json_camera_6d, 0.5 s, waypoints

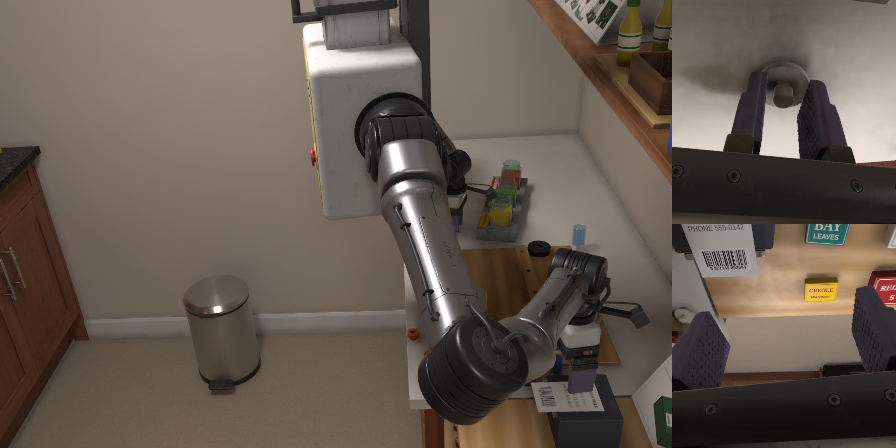R 380 228 1156, 8 87 49, 8 48 -87, 94. L 326 -3 1961, 8 87 49, -39 48 -79, 26. Base. Camera 1861, -8 -87 -49
{"right": {"position": [0.380, 0.228, 1.156], "rotation": [0.993, -0.113, 0.031, 0.082, 0.483, -0.872], "gripper": 0.094}, "left": {"position": [0.326, -0.003, 1.961], "rotation": [0.916, 0.128, -0.379, -0.392, 0.479, -0.786], "gripper": 0.026}, "base": [0.000, 0.000, 0.000]}

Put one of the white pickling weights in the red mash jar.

{"right": {"position": [0.380, 0.228, 1.156], "rotation": [0.993, -0.113, 0.031, 0.082, 0.483, -0.872], "gripper": 0.094}, "left": {"position": [0.326, -0.004, 1.961], "rotation": [0.916, 0.128, -0.380, -0.392, 0.479, -0.785], "gripper": 0.020}, "base": [0.000, 0.000, 0.000]}
